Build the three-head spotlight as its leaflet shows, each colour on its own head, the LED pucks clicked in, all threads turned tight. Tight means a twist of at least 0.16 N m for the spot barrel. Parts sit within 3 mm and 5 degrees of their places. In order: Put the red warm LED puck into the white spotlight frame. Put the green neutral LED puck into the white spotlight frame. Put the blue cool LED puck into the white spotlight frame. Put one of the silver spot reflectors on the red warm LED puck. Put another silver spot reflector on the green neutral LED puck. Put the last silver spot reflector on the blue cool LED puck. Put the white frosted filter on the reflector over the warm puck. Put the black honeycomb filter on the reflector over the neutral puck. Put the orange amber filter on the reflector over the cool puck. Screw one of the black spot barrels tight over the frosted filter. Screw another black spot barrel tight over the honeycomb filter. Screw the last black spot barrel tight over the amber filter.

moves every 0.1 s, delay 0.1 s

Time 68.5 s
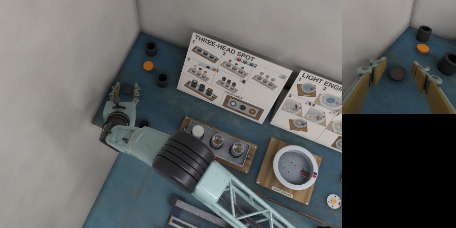C571 R456839398503557582600500496070e512697287

R500509499
R499507500
hold
R500501500
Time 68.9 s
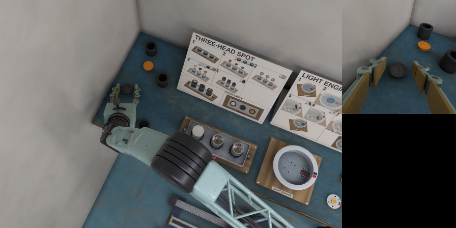C571 R456843398503557582600500496070e511700288

hold
R500500500500500500460
R500501500500500500460
R500501500500500500460
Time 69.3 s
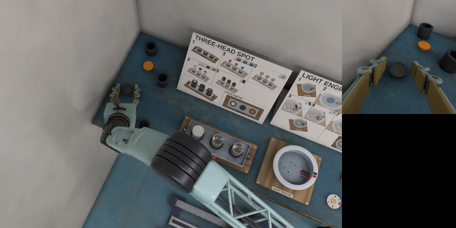C571 R456843398503557582600500496068e511700288

R500501500500500500460
R500500500500500500460
R500500500500500500490
R500500500500500500490
R500500500500500500490
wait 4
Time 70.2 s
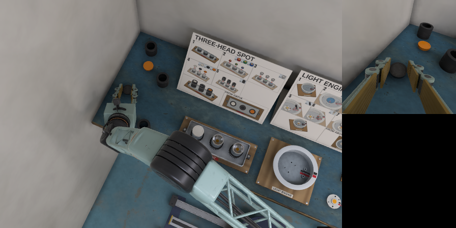C571 R456843397503557582600500496046e511700288

R505493496
R513486492500502500500
R526480483499503500500
R536480477499505500500
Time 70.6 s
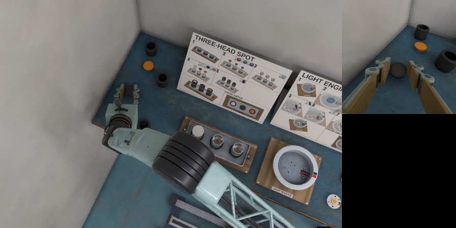C571 R459839395504556583600501495046e512697287

R543480473500506499500
R546482471499508498500
R548484471499509498500
R548484470499509498500
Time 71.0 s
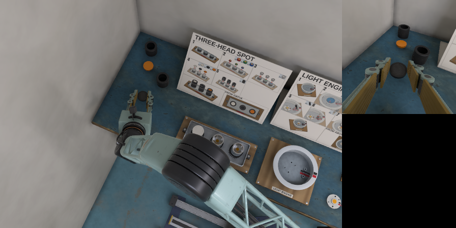C571 R477831383508557582599502489046e518683281

R548485470499508498500
R548485470499508498500
R548485470499509498500
R548485470499509498500
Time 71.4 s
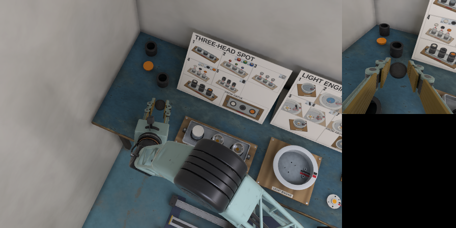C571 R496825370514557581598502481046e525671275

R548485471500509498500
R548485470500508498500
R548486470499508498500
R548486470499509498500
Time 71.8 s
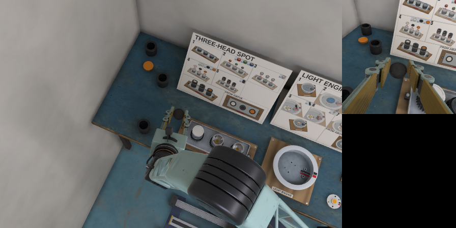C571 R516818357521557580596502473046e531660269

R549487470499509498500
R548489469500509498500
R549491469500508498500
R549496469499508498500
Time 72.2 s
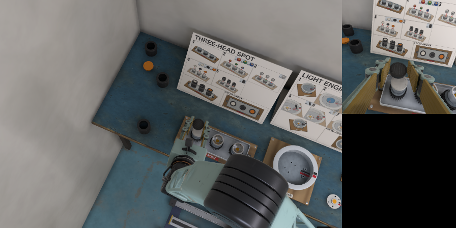C571 R535813344528557577594502465046e538652263

R544504473499508498500
R537512477499507498500
R524517485499506498500
R512517493
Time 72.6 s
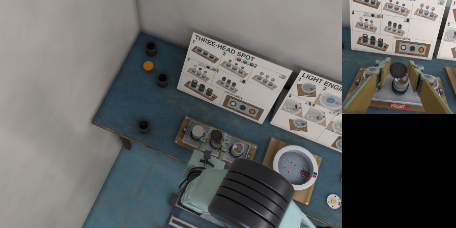C571 R552815333534557575591501458046e539649260

R503511498
hold
R500500499
hold
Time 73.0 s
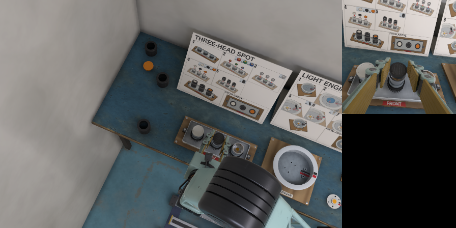C571 R553819332537557574589500455046e535653262

R501501500
R501505500
R500510500
R500511500
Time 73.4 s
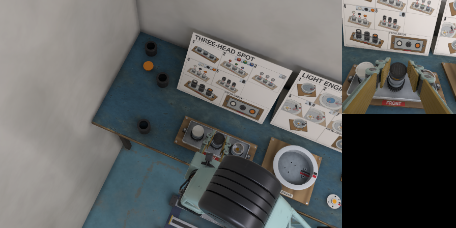C571 R554820332537557573590500455046e535654263

R500509500500500500515
R500505500
R500502501
hold
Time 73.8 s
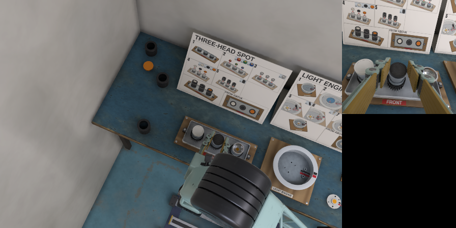C571 R554823332537557574589500455050e532657265

hold
R500500499
hold
hold
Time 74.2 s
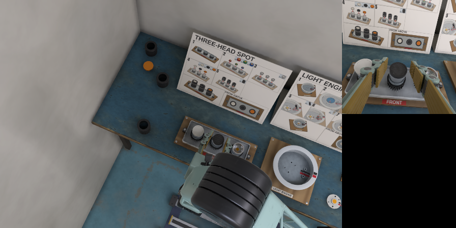C571 R554823332537557573590500455061e532657265

hold
R498492503
R494483507
R486479518
R477482529500501500500
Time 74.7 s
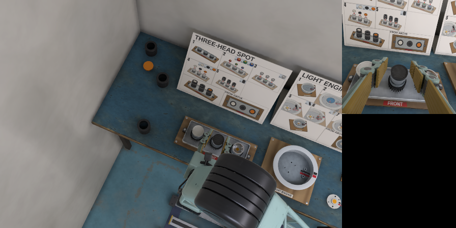C571 R553820334537557573590500455061e535654264

R470489538
R466495542
R465500544501500500500
R465503544
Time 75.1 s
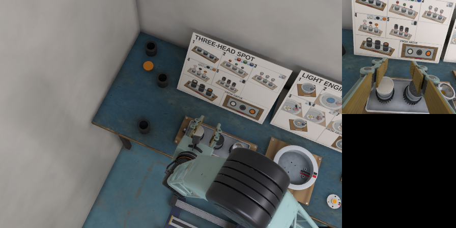C571 R542815348538558572589499454061e539653267

R465505543502499501500
R465507543502499501500
R465508544
R465508543
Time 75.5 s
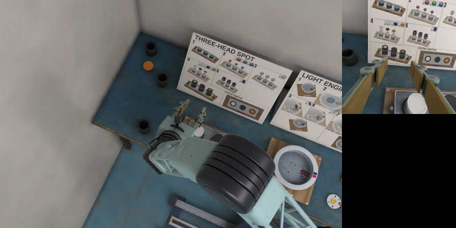C571 R527816366540558571587498451061e535661275

R465507543502498501500
R465507544502499502500
R465508544
R465508544502498501500
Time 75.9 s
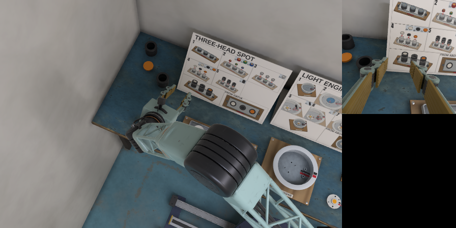C571 R513819384541558570587499450061e530672284

R465508543502498501500
R465509543
R466510544502498501500
R466512543
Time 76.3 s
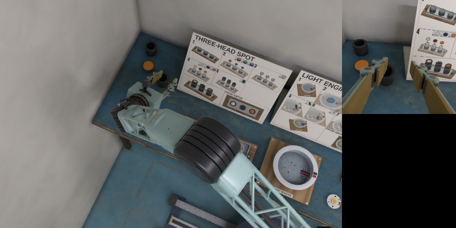C571 R499823402542558569586498449061e524686293

R466516543503498501500
R467520541503498501500
R471526536
R477528529503498501500
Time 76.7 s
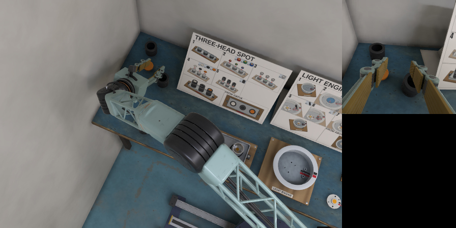C571 R485829420543559568585498448061e518705302

R486525518
R493520509
R498510503
hold
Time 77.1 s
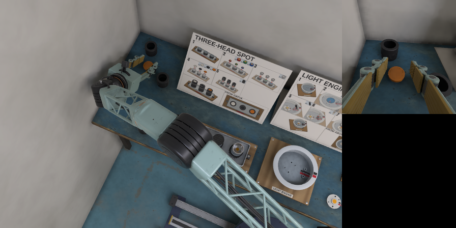C571 R479838429544558569585499447061e514721306

hold
hold
R500505500
R500508499
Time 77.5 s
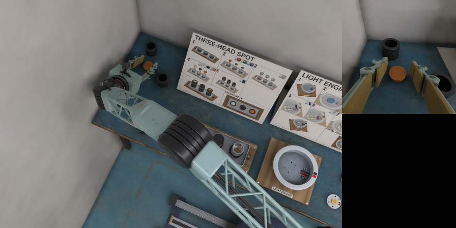C571 R479839429542557571586500449061e514721306

R500509499
R499506500
R499504500
hold
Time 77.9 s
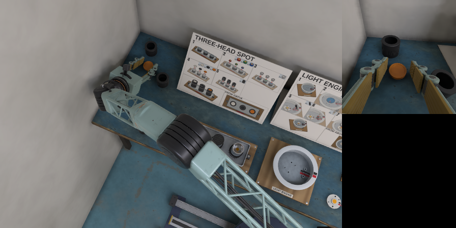C571 R479842428542557571586500449061e514723307

hold
R500499500500500500460
R500500500500500500460
R500501500500500500460
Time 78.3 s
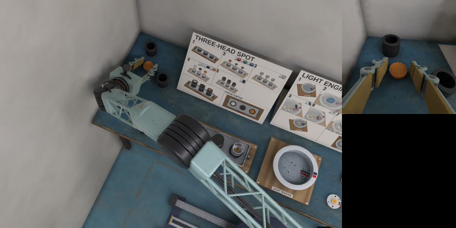C571 R479843428542557571586500449056e514723307

R500501500500500500460
R500501500500500500490
R500501500500500500490
R500501501500500500490
hold
hold
R500501500
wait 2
R501491499
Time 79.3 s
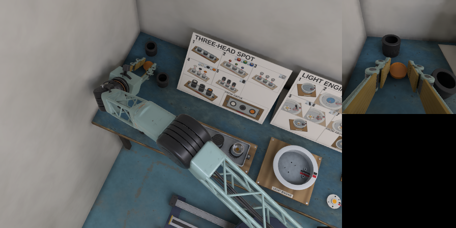C571 R478843428542557571586500449046e514723307

R503479497
R509465490
R517460482499501500500
R526461472499503500500
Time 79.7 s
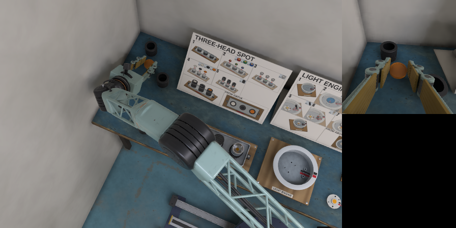C571 R481833426541556572587501450046e516715305

R533468465
R537478461498505499500
R539485459
R540490458498506498500
